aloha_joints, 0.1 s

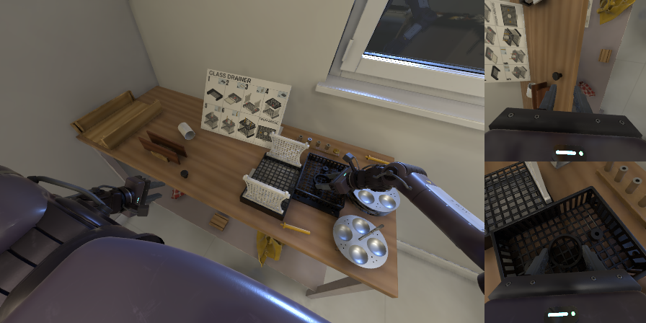R joints 65 27 -83 53 -45 13 -134, 650 -84 27, 24 58 -78, 92 -39 -1, 66. L joints 1 121 -89 133 44 -10 172, 284 440 115, 71 0 -71, -71 0 -71, 34. Torso joints 780. Base. Head 27 50. Camera 124 36 666, 57 28 -77, 45 -89 0
[0.019, 2.109, -1.545, 2.326, 0.762, -0.167, 2.999, 0.31, 1.135, 0.464, -1.454, 0.926, -0.788, 0.228, -2.347, 0.60, 0.780, 0.000, 0.000, 0.000, 0.464, 0.880]

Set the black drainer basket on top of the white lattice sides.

[0.018, 2.109, -1.548, 2.327, 0.766, -0.167, 2.996, 0.31, 1.167, 0.461, -1.451, 0.918, -0.810, 0.240, -2.342, 0.52, 0.780, 0.000, 0.000, 0.000, 0.463, 0.880]
